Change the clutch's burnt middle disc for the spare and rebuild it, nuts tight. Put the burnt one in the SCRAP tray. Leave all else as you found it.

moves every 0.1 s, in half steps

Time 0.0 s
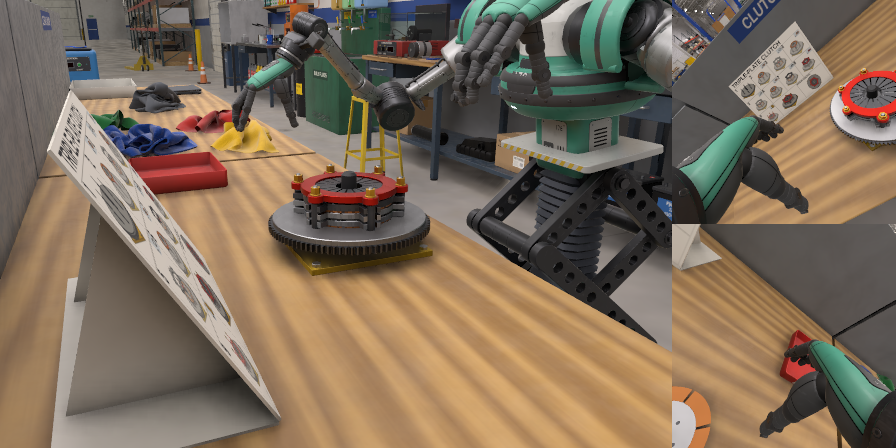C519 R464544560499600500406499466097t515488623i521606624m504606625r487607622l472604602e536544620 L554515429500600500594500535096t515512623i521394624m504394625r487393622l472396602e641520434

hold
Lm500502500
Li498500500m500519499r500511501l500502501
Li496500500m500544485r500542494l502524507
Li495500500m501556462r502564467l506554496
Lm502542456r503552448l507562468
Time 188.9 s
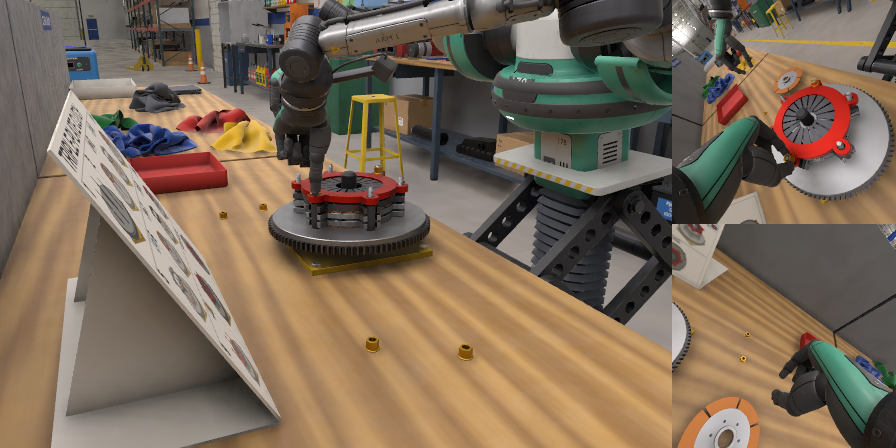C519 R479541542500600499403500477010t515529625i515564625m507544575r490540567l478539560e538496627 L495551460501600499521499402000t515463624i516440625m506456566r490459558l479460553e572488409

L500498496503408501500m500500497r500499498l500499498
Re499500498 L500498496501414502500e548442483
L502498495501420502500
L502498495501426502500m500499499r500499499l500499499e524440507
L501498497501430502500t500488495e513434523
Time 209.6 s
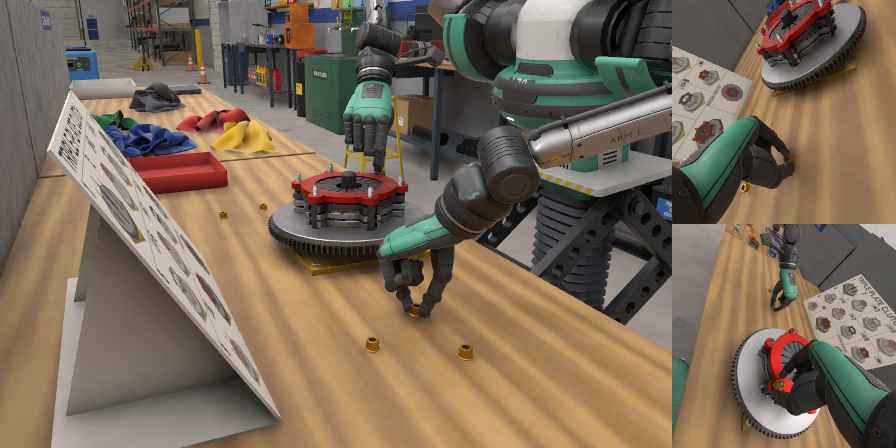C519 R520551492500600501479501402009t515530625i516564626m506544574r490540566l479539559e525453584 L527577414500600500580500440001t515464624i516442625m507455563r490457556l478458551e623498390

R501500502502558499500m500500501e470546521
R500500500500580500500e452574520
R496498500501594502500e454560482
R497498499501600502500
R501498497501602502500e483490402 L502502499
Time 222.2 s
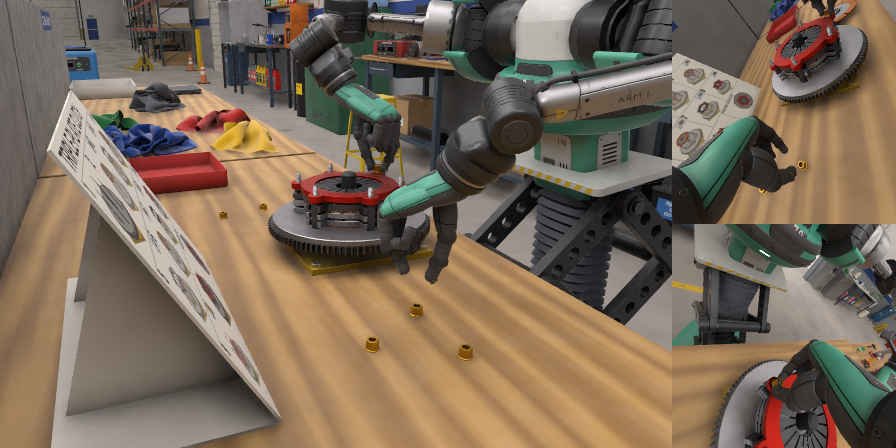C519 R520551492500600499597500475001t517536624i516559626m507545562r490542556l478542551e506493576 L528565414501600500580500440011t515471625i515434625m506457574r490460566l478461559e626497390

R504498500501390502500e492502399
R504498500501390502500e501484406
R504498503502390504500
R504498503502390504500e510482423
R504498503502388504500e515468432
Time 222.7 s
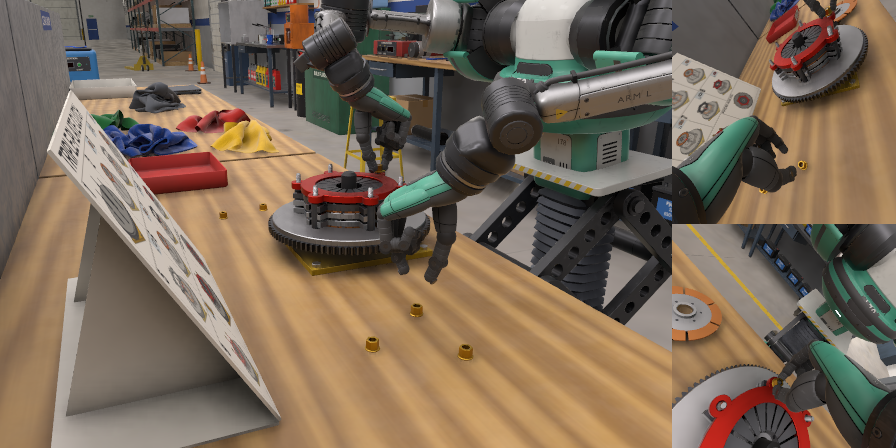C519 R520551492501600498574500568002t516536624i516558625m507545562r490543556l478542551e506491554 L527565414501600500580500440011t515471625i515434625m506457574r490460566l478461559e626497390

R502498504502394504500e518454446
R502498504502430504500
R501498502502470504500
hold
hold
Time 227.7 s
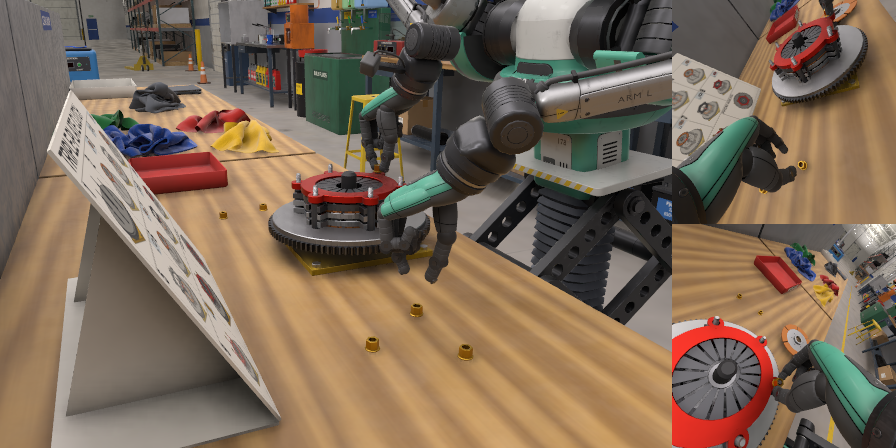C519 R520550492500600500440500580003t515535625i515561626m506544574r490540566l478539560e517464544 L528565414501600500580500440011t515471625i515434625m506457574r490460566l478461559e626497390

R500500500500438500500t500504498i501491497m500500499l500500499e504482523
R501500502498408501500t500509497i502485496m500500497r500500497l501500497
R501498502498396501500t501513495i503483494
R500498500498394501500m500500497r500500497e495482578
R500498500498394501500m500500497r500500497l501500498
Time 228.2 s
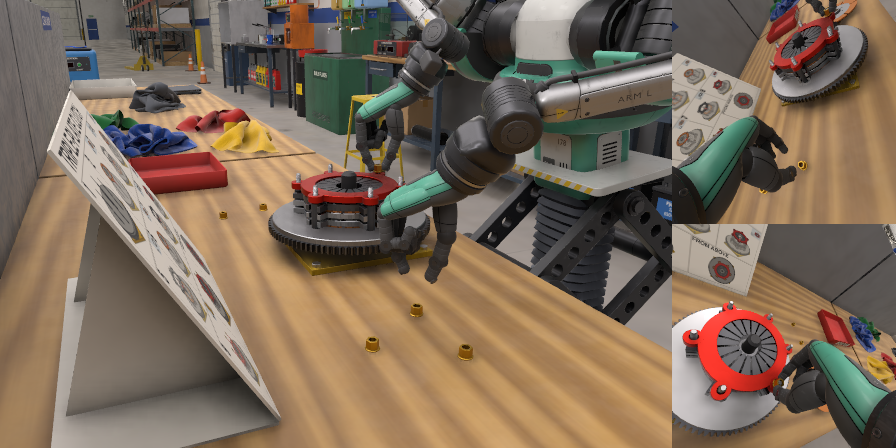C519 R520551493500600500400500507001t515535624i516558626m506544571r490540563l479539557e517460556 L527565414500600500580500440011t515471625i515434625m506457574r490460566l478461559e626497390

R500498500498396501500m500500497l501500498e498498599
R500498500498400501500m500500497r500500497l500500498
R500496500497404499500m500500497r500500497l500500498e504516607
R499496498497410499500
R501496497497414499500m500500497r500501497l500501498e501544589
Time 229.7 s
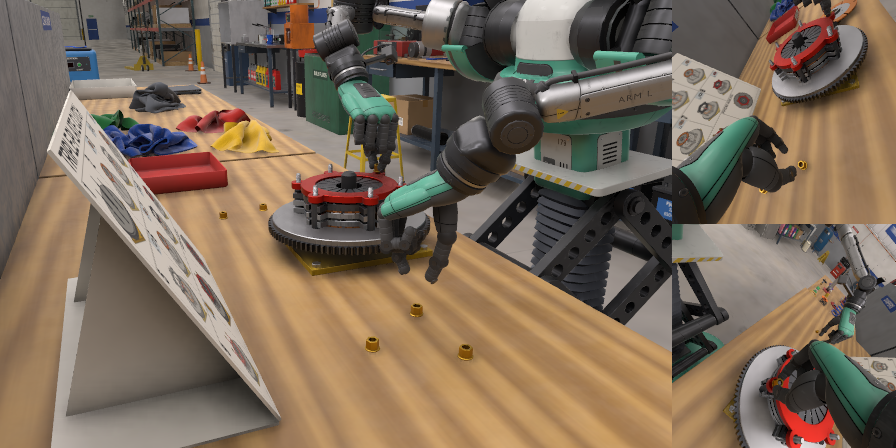C519 R520551492499600501561501421002t516535624i516558626m506545563r490542556l478542551e511487593 L528565414501600500580500440011t515471625i515434625m506457574r490460566l478461559e626497390

R502498499499400498500
R502498499498396501500
R502498499498394501500e479512409
R502500499500392500500
R502500499501390502500e492502399
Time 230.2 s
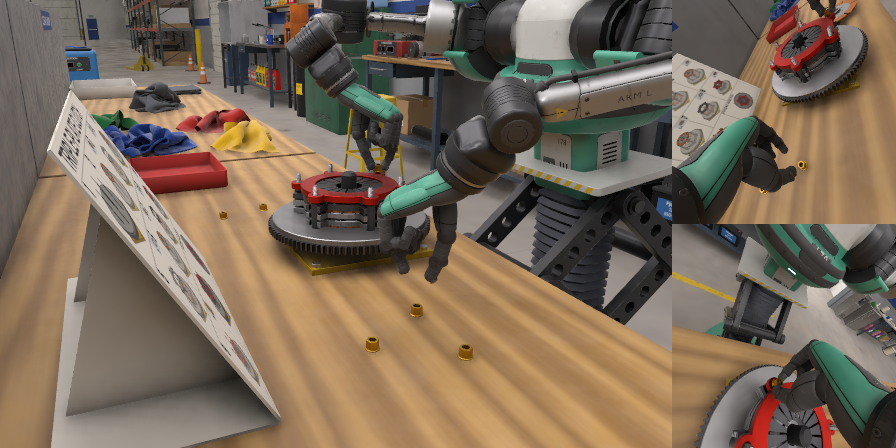C519 R520551492501600499600499505002t516535624i516558626m506545563r490542556l478542551e505493571 L528565414500600500580500440011t515471625i515434625m506457574r490460566l478461559e626497390

R503500501501390502500e501488406
R503498501501390502500e507480414
R503500501500390504500
R503500501500390504500t500513495r500501500e515468437
R502500504500396504500e517460447
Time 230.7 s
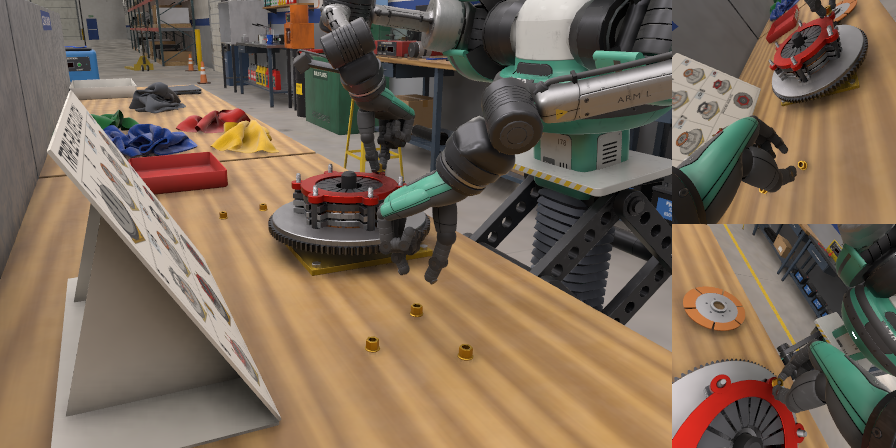C519 R520550492501600499550500587002t516535624i516558626m506545563r490543556l478542551e507489550 L527565414501600500580499440011t515471625i515434625m506457574r490460566l478461559e626497390

R501496502502430504500e513468470
R501494502e508478489
R499496503501494502500e504486495
Re503492496
hold
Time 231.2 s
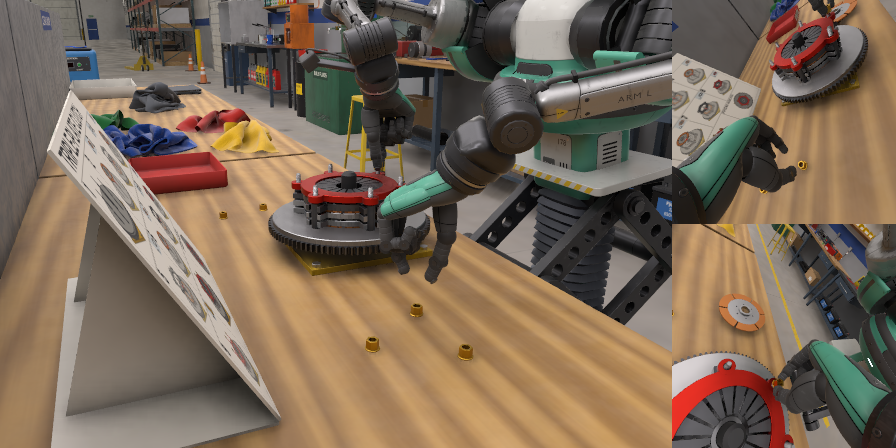C519 R520550492501600500530500595002t515535624i516558626m506545563r490543556l478542551e509483547 L528565414501600500580500440011t515471625i515434625m506457574r490460566l478461559e626497390

hold
R500486500
R498472501500504500500
R490462508500518500500
R480460513501536502500
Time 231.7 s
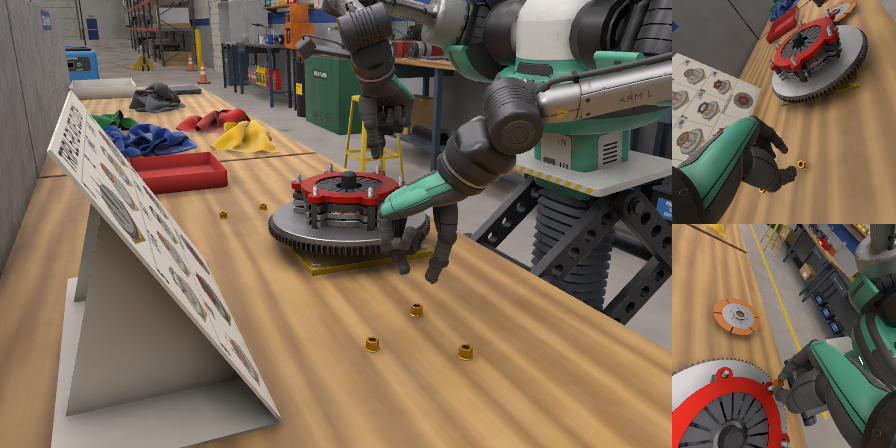C519 R519544493500600500539500592002t515535624i516558626m506545563r490543556l478541551e509482548 L528565414500600500580500440011t515471625i515434625m506457574r490460566l478461559e626497390

R468472520500558500500e494490540
R457490526500576500500e491502553
R453500531500586500500e490508565
R450502534502590499500e492510568
R449498533500592500500e497508577
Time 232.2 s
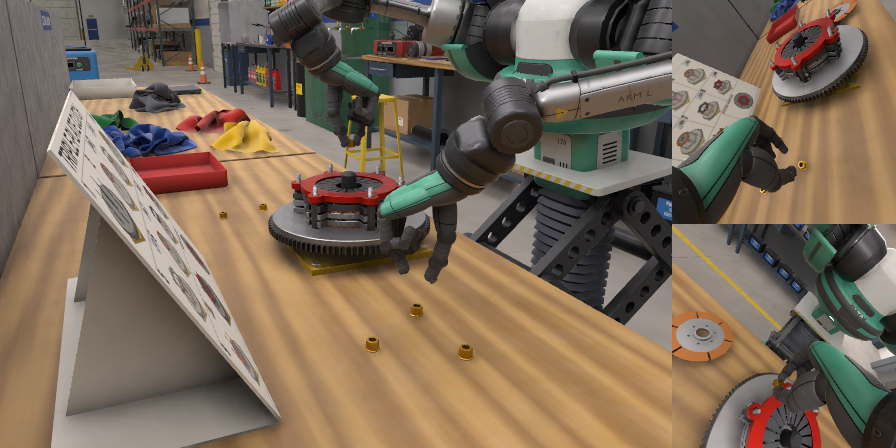C519 R507541500500600500591500542002t515535624i516558626m506545563r490543556l478541551e507482563 L527565414500600500580500440011t515471625i515434625m506457574r490460566l478461559e626497390

R449500533500592500500e501506577
R449498533500592500500e508506585
R450496534500592500500e512504585
R450502534500590500500e517504584
R451498532500590500500e525502582
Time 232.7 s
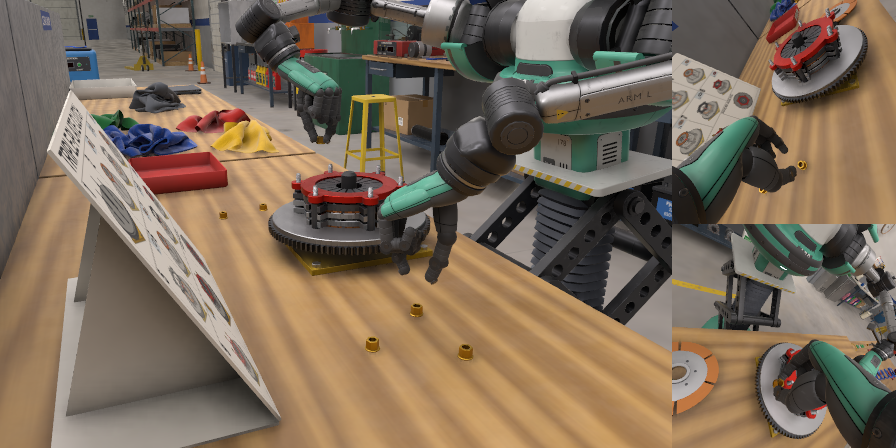C519 R494542509500600500591500460002t515535624i516558626m506545563r490543556l478541551e509483584 L528565414501600500580500440011t515471625i515434625m506457574r490460566l478461559e626497390

R451498532500592500500e531500581
R452498533500592500500
R450500534500592500500
R450500534500592500500e539504567
R451502532500590500500e540502560
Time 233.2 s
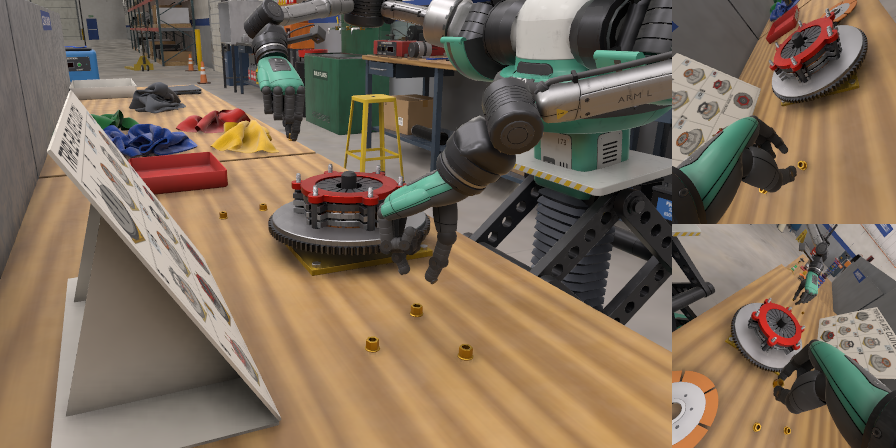C519 R480542517501600500529500404002t515535624i516558626m506545563r490543556l478541551e518484604 L528565414501600500580500440011t515471625i515434625m506457574r490460566l478461559e626497390

R455510530501586502500e535512551
R467540523501564502500
R481570515501538502500
R492584507501518502500e498534505 Le498500501
R498582501e492532498
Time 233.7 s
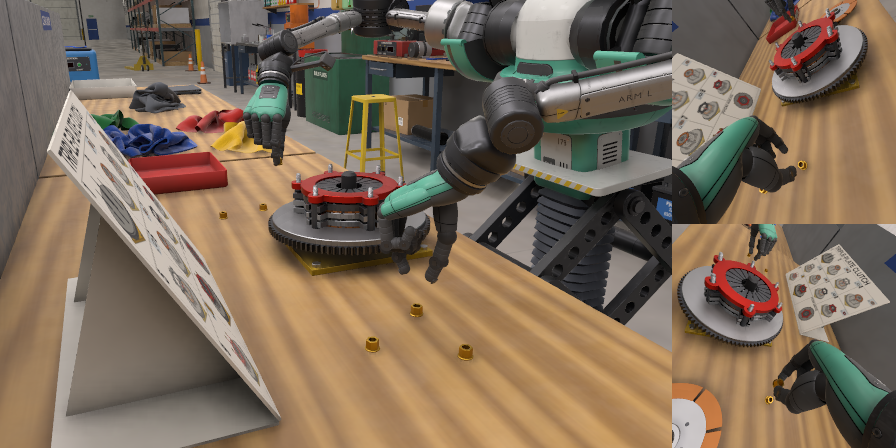C519 R474556521500600500487500401002t515535624i516558626m506545563r490543556l478541551e522490612 L528565414501600500580500440011t515471625i515434625m506457574r490460566l478461559e626497390

R501572502e493520495
R501562502
R502552499
R503546501t503513496
R500536500
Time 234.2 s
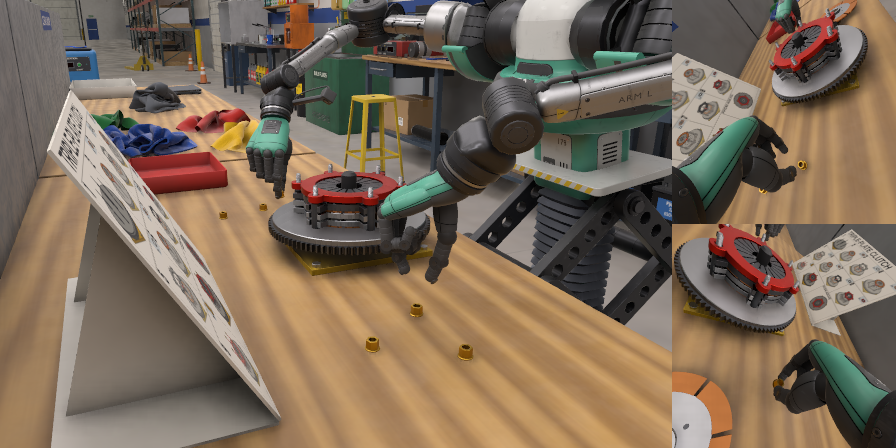C519 R474571522500600500488500401002t515535624i516558626m506545563r490543556l478541551e520494610 L528565414501600500580500440011t515471625i515434625m506457574r490460566l478461559e626497390

R500526500
R500512500
R501504502
hold
hold
R500502500
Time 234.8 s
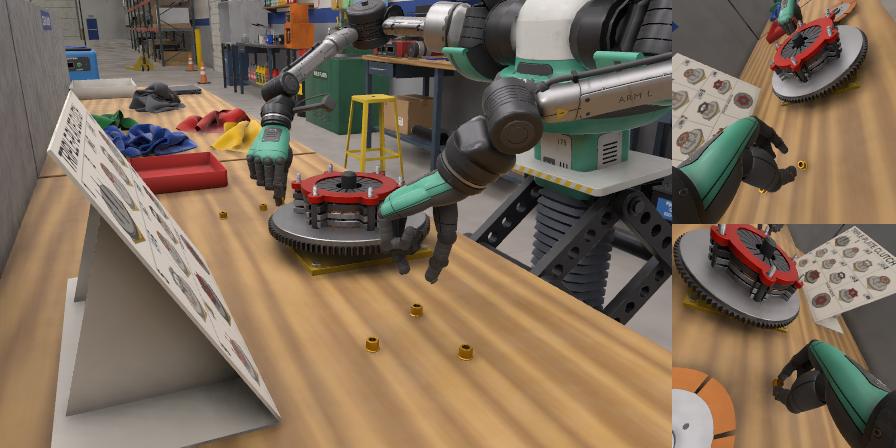C519 R474574522500600500488500401002t516535624i516558626m506545563r490543556l478541551e520496609 L528565414500600500580500440011t515471625i515434625m506457574r490460566l478461559e626497390

R500506500
R500510500
R500510500
R500510500
R500508500
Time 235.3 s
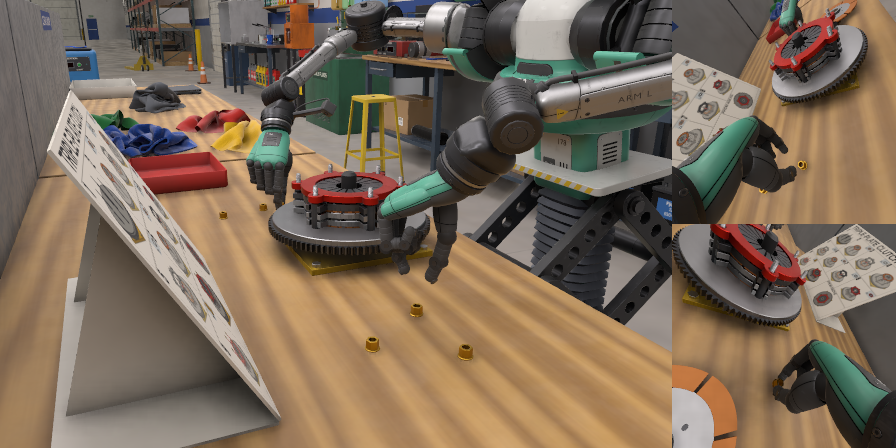C519 R474577522500600500488500401002t516535624i516558626m506545563r490543556l478541551e519496609 L528565414501600500580500440011t515471625i515434625m506457574r490460566l478461559e626497390

R500506500
hold
hold
Rt500507498i501493498
Rt500501500i500499500
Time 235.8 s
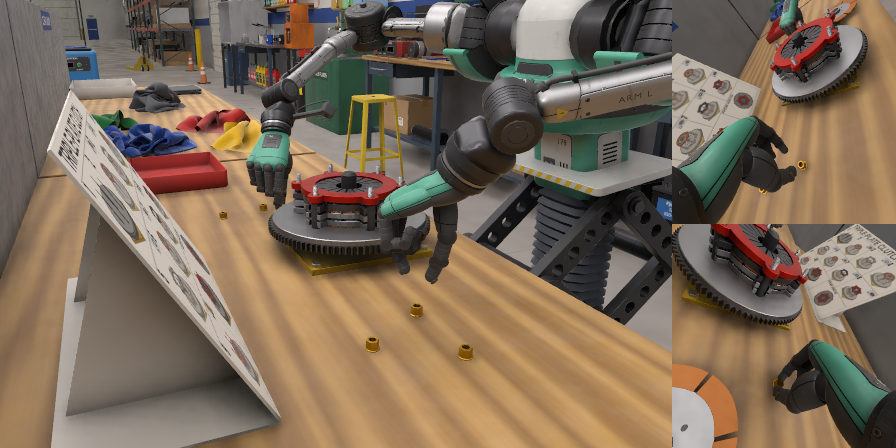C519 R474577521500600500488500401003t515534624i516558626m506545563r490543556l478541551e519497609 L528565414500600500580500440011t515471625i515434625m506457574r490460566l478461559e626497390

Rt500499500i500501500
Rt501499500i500502500
Rt501499500i500503500
Rt500498500i499504500
Rt500495500i499508500m500498503r500498503l500499503
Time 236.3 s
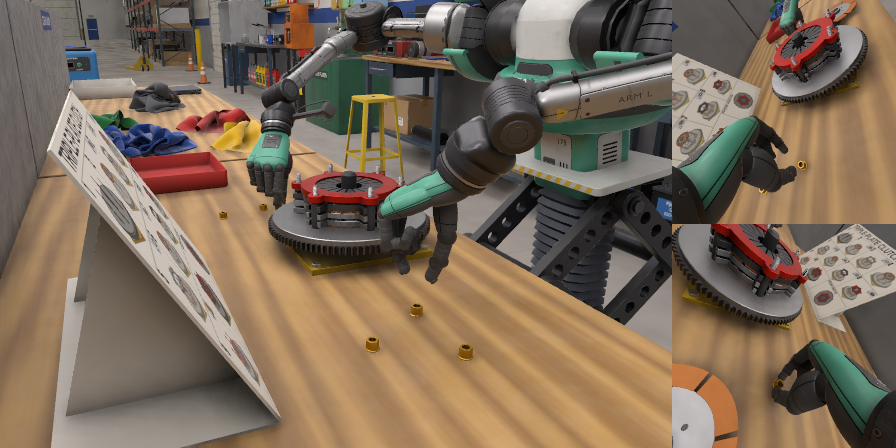C519 R474577522500600500488500401007t516531624i516560625m506545563r490543556l478541551e519497609 L528565414501600500580500440011t515471625i515434625m506457574r490460566l478461559e626497390

Rt500494500i499509500m500499504r500497504
Rt499495500i499508500m500499507r500498506l501498506
Rt499497500i499505500l500499503
R500490500t499498500m500500502r500500503
R500474500t500502500i500501500m500500505r500500504l500500504
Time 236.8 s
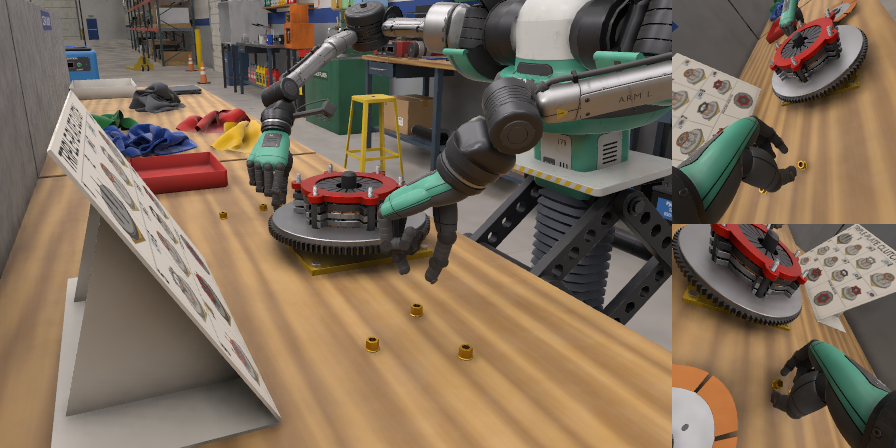C519 R474576522500600500488500401016t515526624i515569625m506544570r490540563l478539556e519497609 L528565414501600500580500440011t515471625i515434625m506457574r490460566l478461559e626497390

R500460500t500509499i501493499m500500503r500500503l501500503
R502452499t501514497i502487497m500500499r500500499l501500500e506484506
R502454499t500499500i500497500m500500502r500500501l501500501e505484504
R500464500t500501500i500499500m500500502r500500501l500500501e505490504
R498476501t500493502i499505502m500500502e504492503
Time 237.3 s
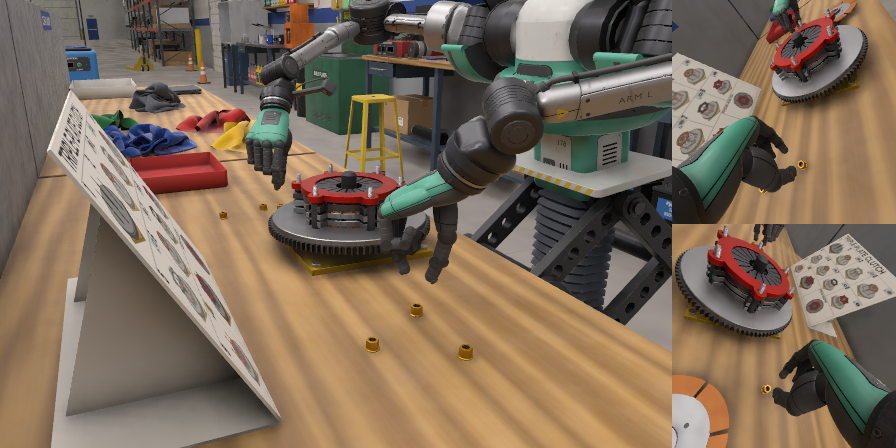C519 R474565521500600500488500401006t515532624i516563624m507543573r490540565l479539559e521493611 L528565414500600500580500440011t515471625i515434625m506457574r490460566l478461559e626497390

R500488500t500496501m500500501
hold
hold
hold
Lt500502500i500498501
Lt500510502i500488503
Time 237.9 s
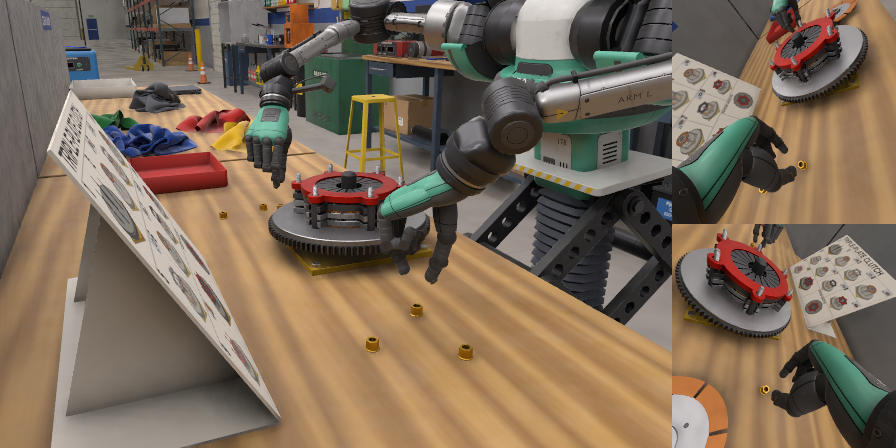C519 R474565521500600500488500401011t515528624i515565625m507543574r490541566l479539559e521493611 L528565414501600500580500440011t515472625i515434625m506457574r490460566l478461559e626497390

Lt500524502i500474502
Lt500534499i500467498
Lt500531496i500473496
hold
hold
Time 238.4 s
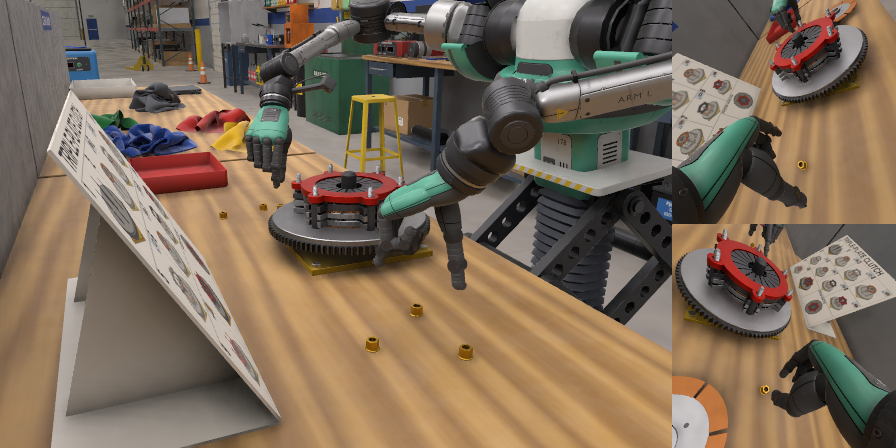C519 R474565521500600500488500401011t515528624i515565625m507543574r490541566l479539559e521493611 L528565414501600500580500440068t515509624i515396624m506457574r490460566l478461559e626497390

hold
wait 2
Ri500501500
Rt500493502i499510502
Rt499479502i499520502
Rt500471501i499532500
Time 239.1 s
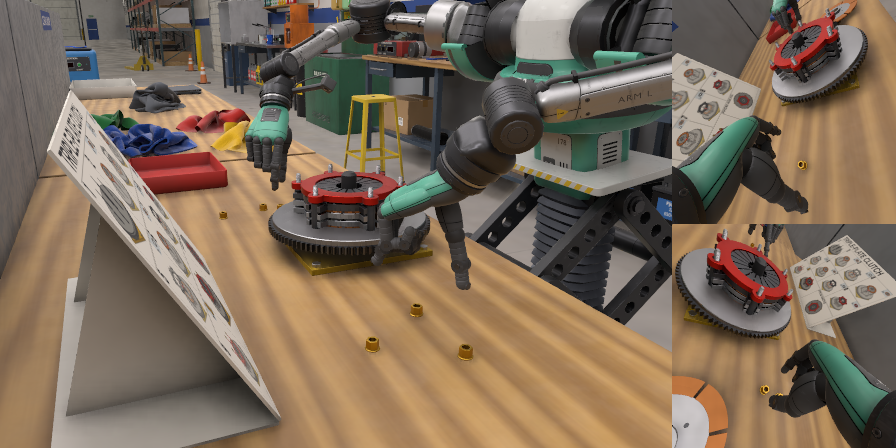C519 R474565521500600500488500401031t514516627i514580628m507543574r490541566l479539559e521493611 L528565414501600500580500440072t515512623i515395624m506457574r490460566l478461559e626497390

Rt501470498i500529497
Rt501479497i501520496
Rt500487497
hold
hold
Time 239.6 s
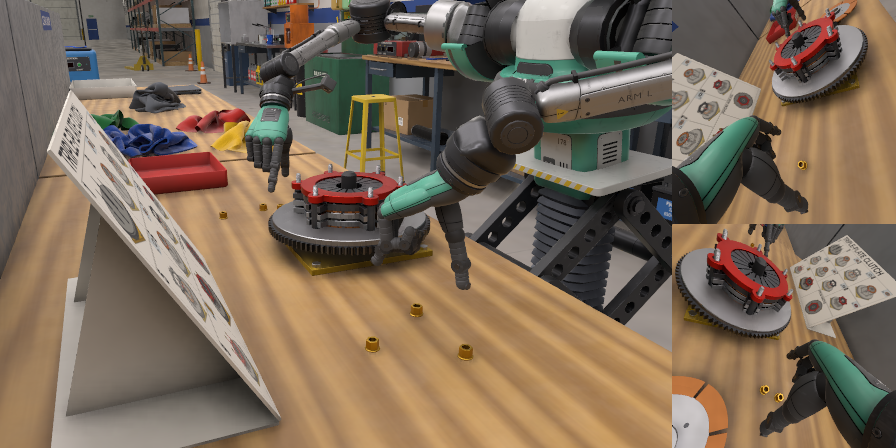C519 R474565521500600500488500401072t515488623i515605624m507543574r490541566l479539559e521493611 L528565414501600500580500440072t515512623i515395624m506457574r490460566l478461559e626497390

hold
R500482500t500508501i500497501 L500482500t500491502i500503501
R500462500t500513502i500491502 L500460500t500485502i500508502
R500436500t500515500i500489501 L500436500t500484499i500511501
R504420498499502498500t500512495i500488500 L500422504502498499500t500488494i500513499
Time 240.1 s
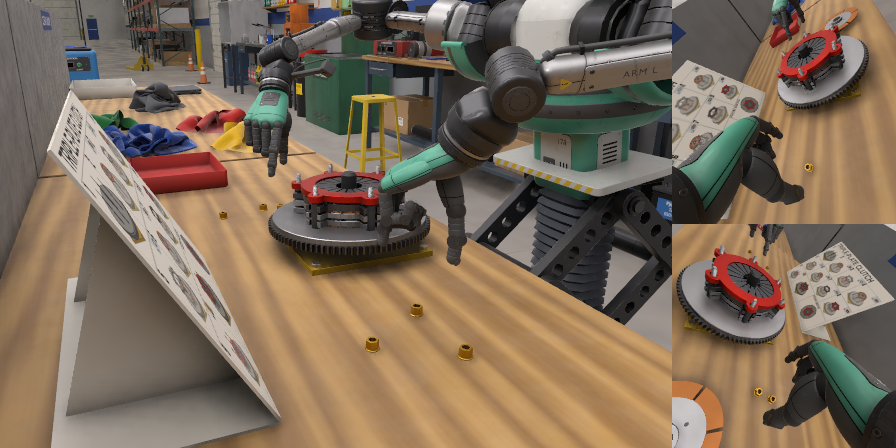C519 R474555521500600500488500401053t515502624i515595626m507543574r490541566l479539559e522491612 L528555414500600500580500440051t515496624i515405626m506457574r490460566l478461559e628496390

R513420486498516492500t500511489i500489493 L494420522507486496500t500490487i500511494
R524436473497534486500t501512484i500488486e507474501 L486432540512470493500t501490485i500512487
R536464462496548480500t501509487i501489484e506472499 L480462559518456490500t501492489i501511484
R542486456492554477500i501491488e504482498 L477486570522448490500t501494493i502509488e482484501
R546500454489558476500t500503497i501497495e501502502 L480500575525444491500t500497498i500499502e484482500
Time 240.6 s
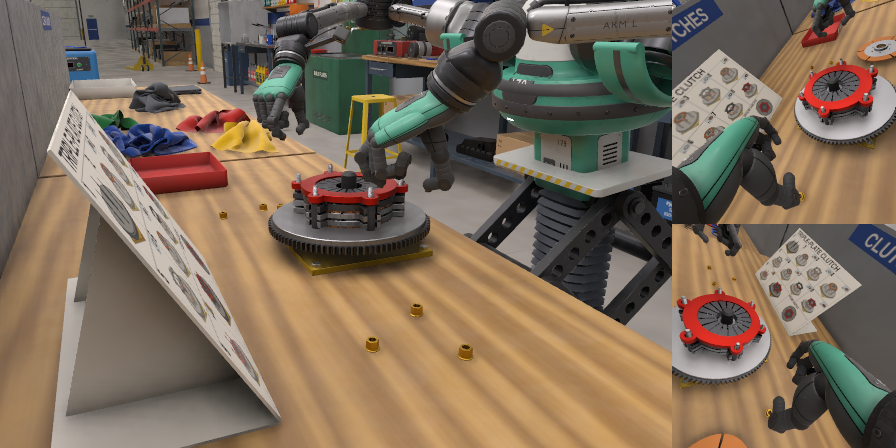C519 R483544513514599493452500412029t516516607i516576608m507543574r490541566l479539559e524486613 L523544428505599515596500472028t516483607i516423608m506457574r490460566l478461559e626493390

R544498455486560478500t499500500i500501500 L477496574527442494500t500493498i500503500m500500498r500500498l501500499
R546502459482558480500t500505499i500497499m500500499r500500499l500500499 L482502574526444497500t500499500i499498500m500500501r499500500l501500500
R544500460481554483500t500501500i500498500m499500500r500500501l501500500 L484500570525446500500t500497499i500503496m500500499
R539500463483548486500 L486500562523452501500t501496499i501504498m500500497r500499498l500499498
R534502467487542489500t500499500m500500501r500500501l500500501 L489502554519458501500t500493499i501507498r500500497l500500497
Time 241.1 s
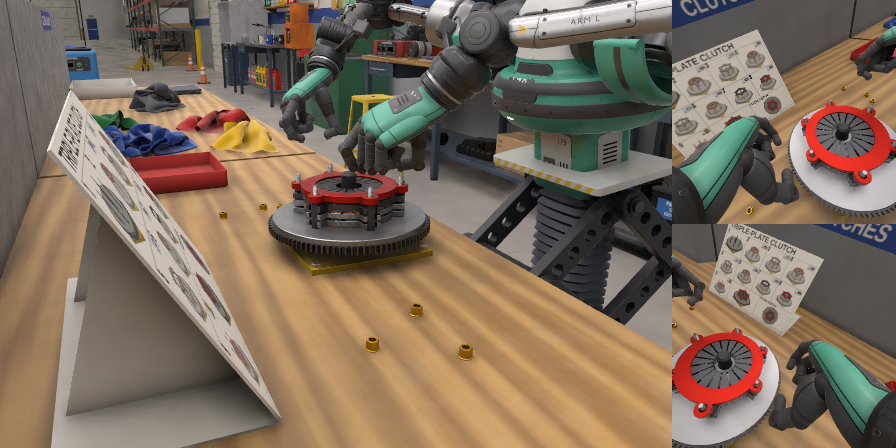C519 R494544501520593470417500445026t516519607i516575608m506543574r490540566l479539559e524486612 L518544447493593536598500519022t516478606i516426608m506456572r490459564l479460558e620489390

R528506473488536491500 L490506544515464503500i501507497m500500497r500500497l501500497
R524510478489530492500 L491510537513470502500t500505501i500498500m500500503r500500502l500500502
R516518487491520496500 L496518525510480501500i499495500r500500502l500500502
R508520493495510498500 L498522513r500500502
R504514498 L500514504501496502500r500500502l500500501
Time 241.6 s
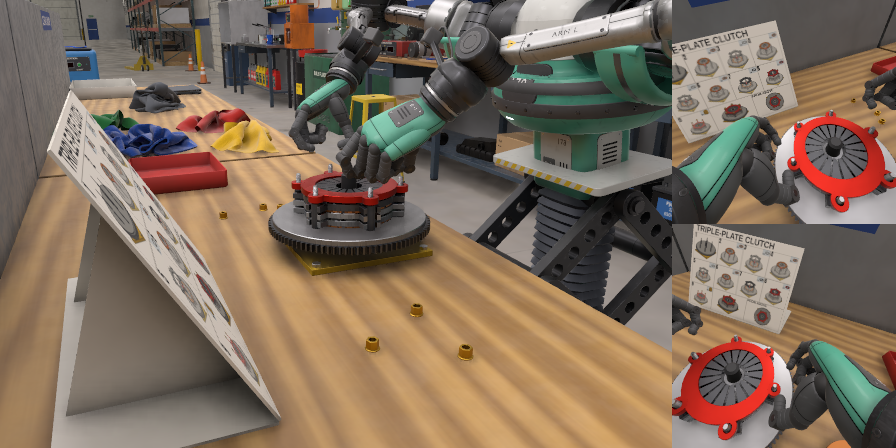C519 R498548497517590459408500462026t516518607i516575608m506543574r490540566l478539560e521487610 L516548454484590541593500537026t516481607i516425607m506456574r490460565l479461558e613489391

R502504499500502500500 L500504500r500500501
L500500500500500500500
hold
R500500500
R500504500e499494494 L500502500
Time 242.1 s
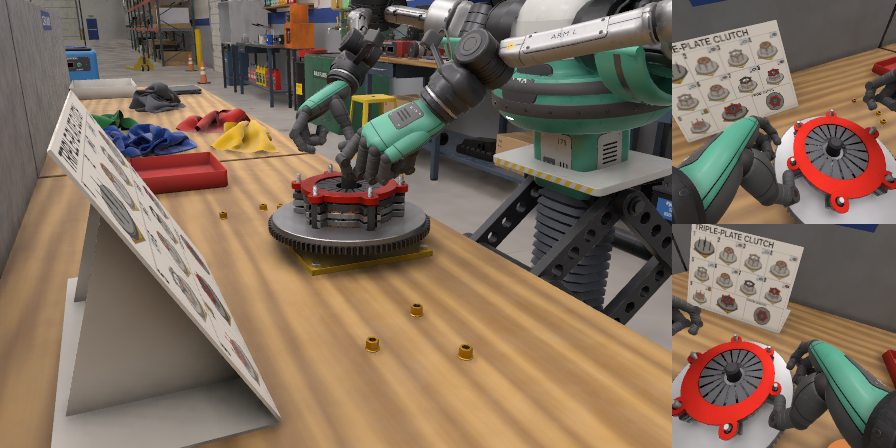C519 R499548497517590459407500462026t516518607i516575608m506543574r490540566l478539560e521487609 L516548454483590541593500538026t517481607i516424607m506456574r490460566l478461559e613489391

R504520498 L499520503e494500501
R505540497 L501540506
R507552496 L499550510
R506550494 L499550510
R505548493 L498548508
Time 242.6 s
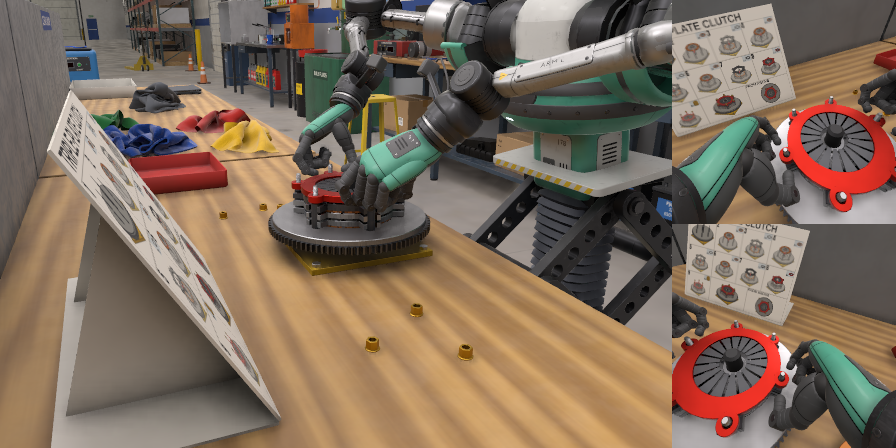C519 R500559495517590459407500462026t516518607i516575608m506543574r490540566l478539560e518490607 L515559456483590541593500538026t517481607i516424607m506456574r490460566l478461559e609492391

R505544493 L499544507
R504534495e489508483 L498534505e485506502
R503524496e492506490 L500524504e488502502
Re496502493 L499510503e494502501
R502504499
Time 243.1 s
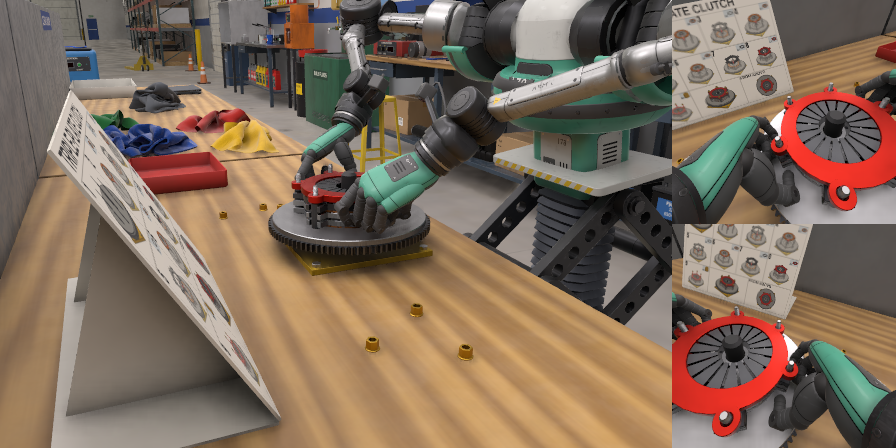C519 R500566494517590459407500462026t516518607i516575608m506543574r490540566l478539560e516493603 L515566457483590541593500538026t517481607i516424607m506456574r490460566l478461559e605495391

hold
hold
Rt500503500i500497500 Lt500497500i500503500
Rt501505500i501495500 Lt500495500i500505500
Ri501495500
Ri501495500 Li500505500
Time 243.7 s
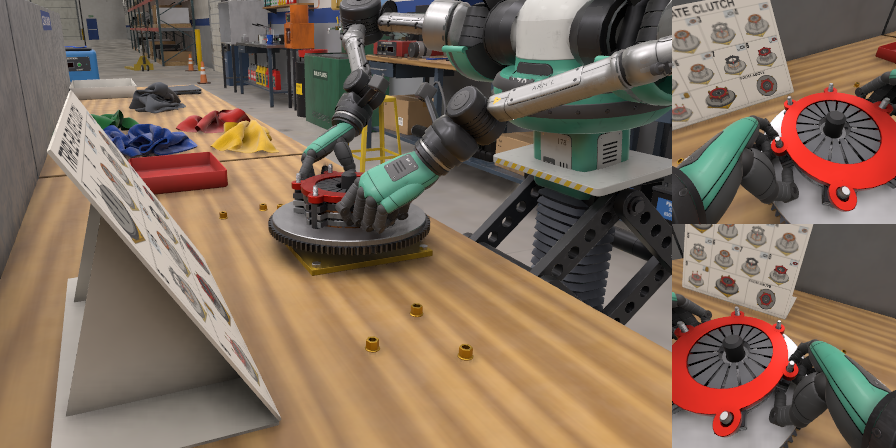C519 R500566494517590459407500462019t517523607i517570608m506543574r490540566l478539560e516493603 L515566457483590541593500538019t517477607i517429607m506456574r490460566l478461559e605495391

Ri500495500 Li500505500
Rt500501500i499500500
Rt500503500i500501500 Lt501498500i500499500
Rt500504500 Lt501497500
Rt501504500 Lt501496500
Rt501503500 Lt500496500
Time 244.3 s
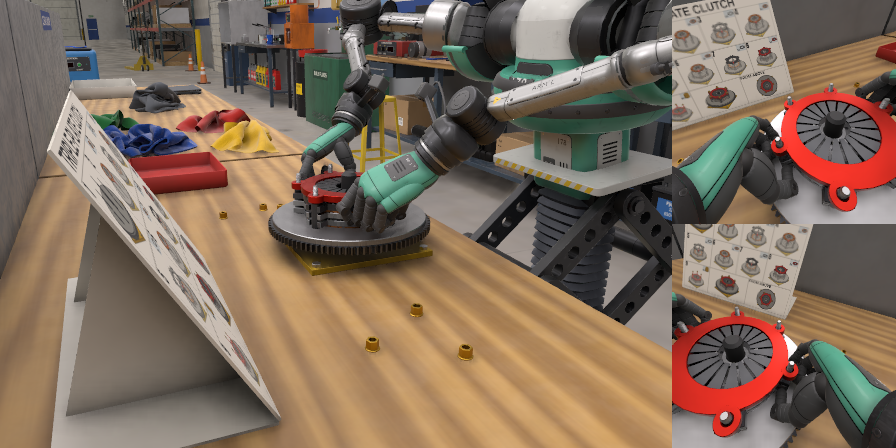C519 R500566494517590459407500462015t517527607i517570608m506543574r490540566l478539560e516493603 L515566457483590541593500538016t517474607i517430608m506456574r490460566l478461559e605495391

Rt501503500
Rt500502500 Lt500498500
Rt500499500
Rt500507496i501489495m500500498r500500498l501500499 L500500500t500494496i501510496m500500499r500500499l501500499
Rt501517491i503480490m500500497r500500497l501500497 Lt502484491i504519491m500500497r500500497l501500497
Rt502524486i505475485m500500497 Lt503477487i505525486
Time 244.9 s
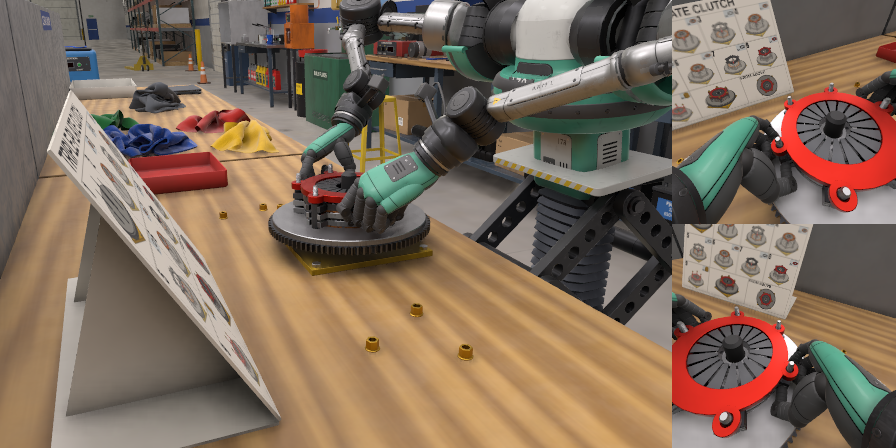C519 R500566494517590459407500462012t518529606i517568607m506543572r490540564l479539558e516493603 L515566457483590541593500538011t518470605i518432607m506456572r490460564l479461557e605495391

Rt503524487i505476486m500500497r500500497l501500497 Li505523487m500500497r500500497
Rt503525486i505475485m500500497r500500497l500500498 Lt503476487i504524486m500500497r500500497l500500498
Rm500500497l500500498 Lt503476487m500500497l500500498
Rm500500497r500500497l500500498 Lm500500497r500500497l500499498
Rm500500497l500501498 Lm500500497r500500497l501499498
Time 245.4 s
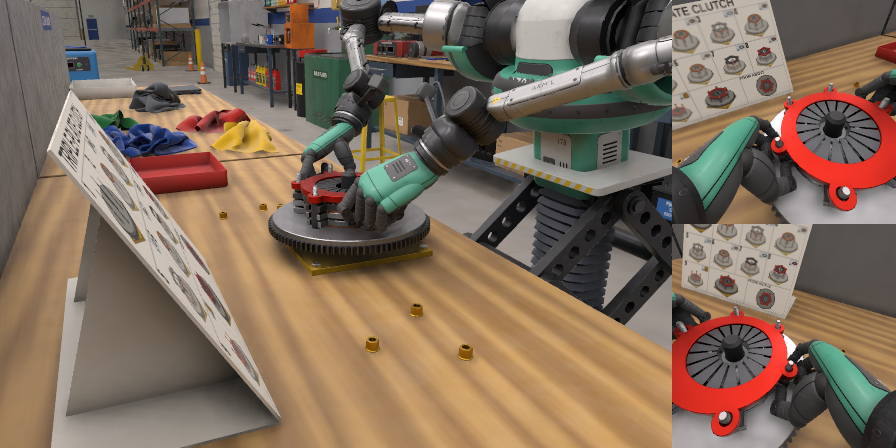C519 R500566494517590459407500462011t519530606i518568608m506543568r491540560l479539555e516493603 L515566457483590541593500537010t517469606i517432607m506456567r490460560l479460554e605495391

hold
Rm500500497r500501497l500501498 Lm500500497r500499498l500499498
hold
hold
Rm500501498r499501499l500501499 Lm500499498r500499498l500499499
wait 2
R502494499r500501499l500500499 L500496500r499498499
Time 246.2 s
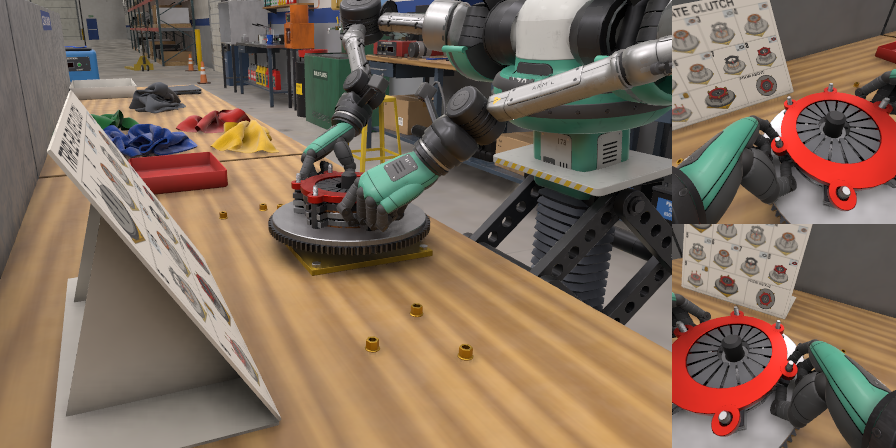C519 R500566494517590459407500462012t519530606i518569608m506544563r490542557l478542552e516493603 L515566457483590541593500537010t517469606i517432607m506455563r490458556l478458551e605495391

R502490499 L500490500
R501484497 L500486500
R502480499 L501480502
R502480499 Lt504476485
Rt504526483i505474483m500501500r500501500 L503484501
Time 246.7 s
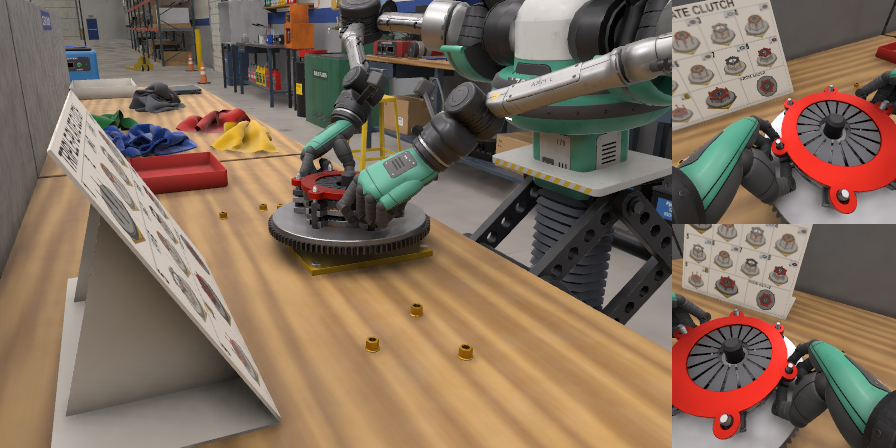C519 R500565494517590459407501462011t517531607i518567608m506544563r490542556l478541551e516492604 L515565457484590541593499538010t517469607i517433607m506455563r490457556l478458551e605494391

hold
hold
hold
R501488502 L503488501
R501484502 L503484501
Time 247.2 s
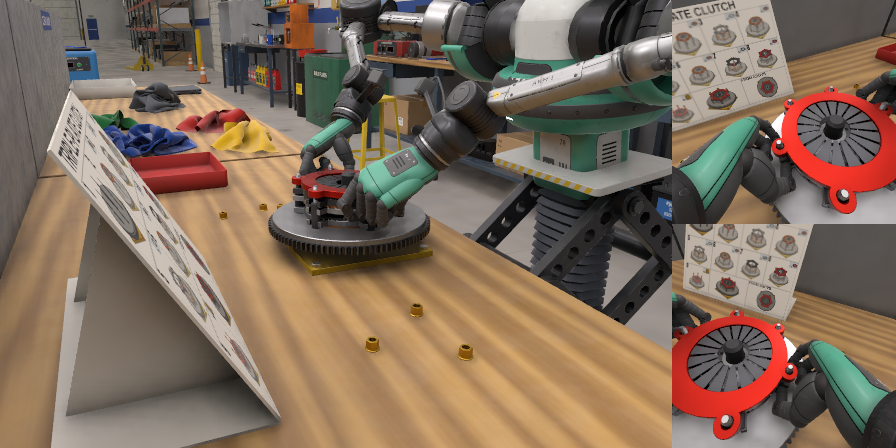C519 R500564494517590459407500462011t517530608i517567608m506545563r490543556l478541551e516492604 L515564457483590541593500538010t517469607i517433607m506455563r490457556l478458551e606494391

R501482502t505526482i506475484 L503482501
R501480502 L503480501
R501480502 L501480502
R503480501 L503480501t505475483i505523486
R503480501 L502474499
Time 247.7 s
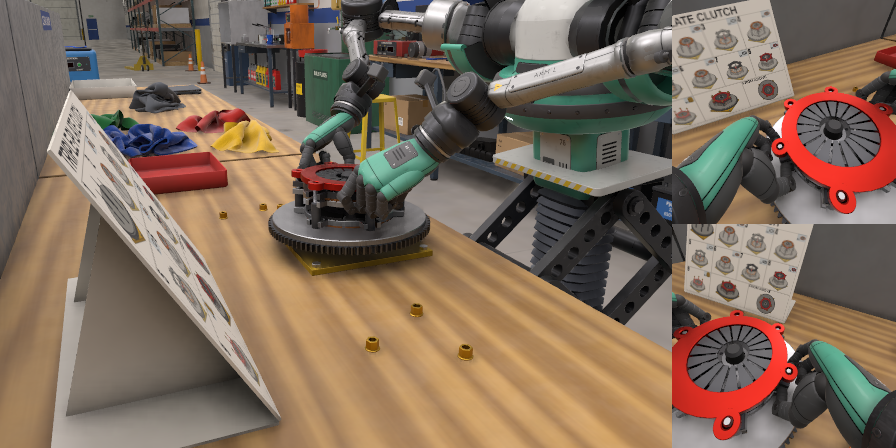C519 R500561494517590459407500462011t517530608i517566608m506545563r490543556l478541551e517491604 L515561457483590541593500538010t517469607i517433607m506455563r490457556l478458551e606493391

R503480501 L502474499
R501480502 L502476499
R501480502 L502480499
R503480501 L502480499
R502472504 L502480499
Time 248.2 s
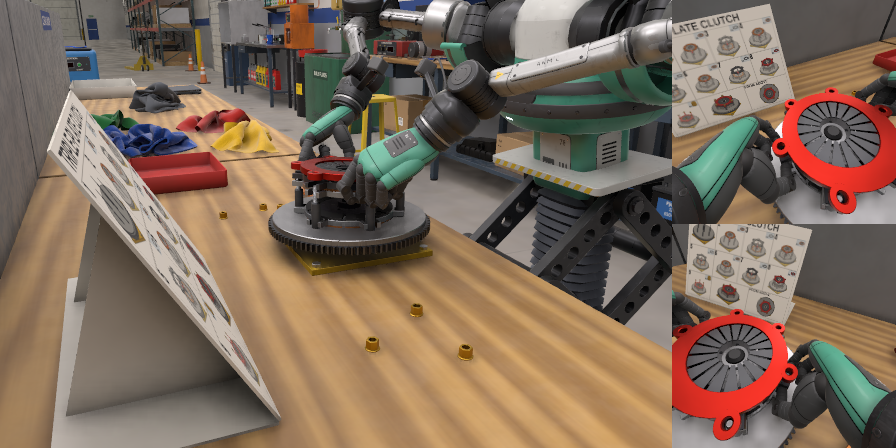C519 R500558494517590459407500462011t517530608i517566608m506545563r490543556l478541551e517490605 L515557457483590541593500538010t517469607i517433608m506455563r490457556l478458551e607492391

R502472504 L503480501
R501476502t505527481i506476485 L503480501
R501482502 L503480501
R501482502 L503482501
R502480504 L502480499
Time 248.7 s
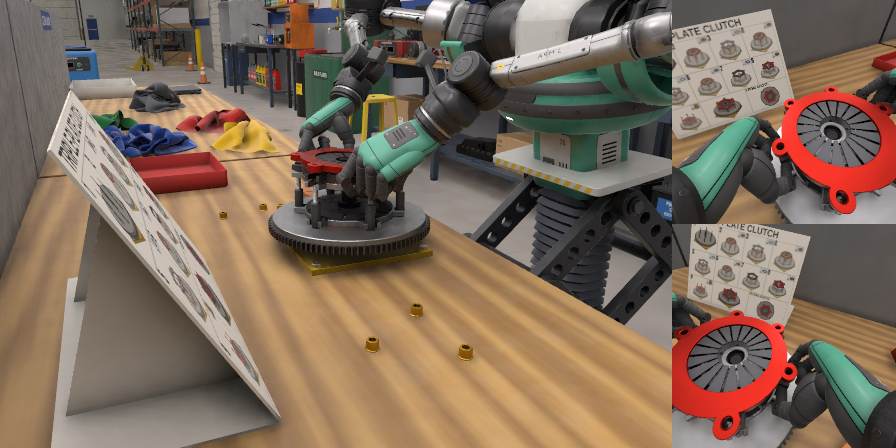C519 R500555494517590459407500462011t517530608i517566608m506545563r490543556l478541551e518489606 L515555457483590541593500538010t517469607i517433608m506455563r490457556l478458551e608491391

R504480503 L502480499
R504480503 L504480500
R504480503 L504480500
R504480503 L504480500
R504482503 L504482500
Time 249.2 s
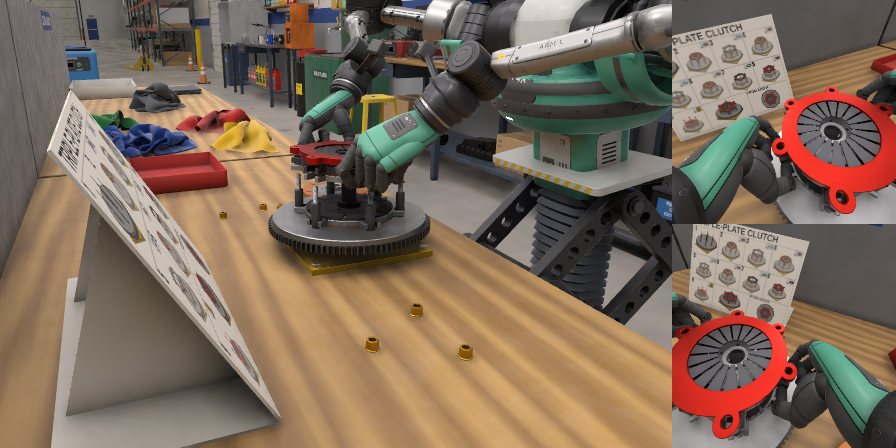C519 R500552494517590459407500462011t517530608i517566608m506545563r490543556l478541551e519488607 L515552457484590541593500538010t517469607i517433608m506455563r490457556l478458551e609490391

Re504486498
R501488502 Le498490501
L503490501
hold
hold
hold
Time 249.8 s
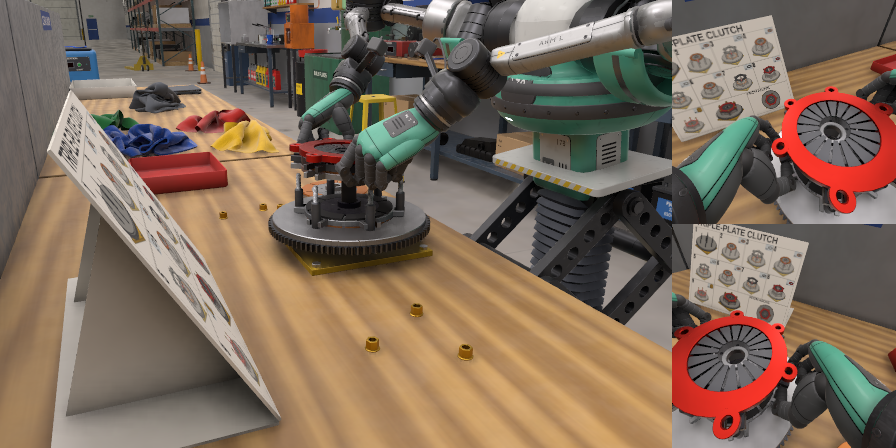C519 R500551494517590459407500462011t517530608i517566608m506545563r490543556l478541551e519486606 L514551457484590541593500538010t517469607i517433608m506455563r490457556l478458551e609488391

R506492503 L505492502
L508490502
R506490503
hold
hold
hold
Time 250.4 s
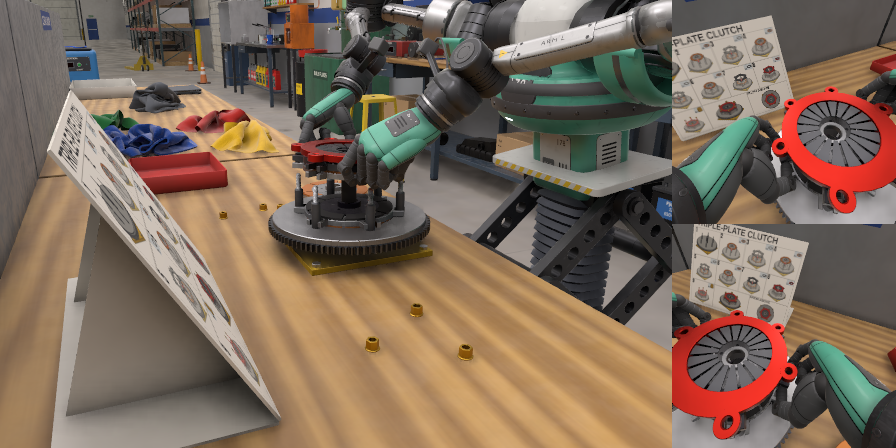C519 R500551494517590459407500462011t517530608i517566608m506545563r490543556l478541551e519486607 L515551457484590541593500538010t517469607i517433608m506455563r490457556l478458551e609489391

R504476500 L504478498
R506464494 L505464493
R510460476 L510458476
R514468456 L515466457
R519478435 L519478435
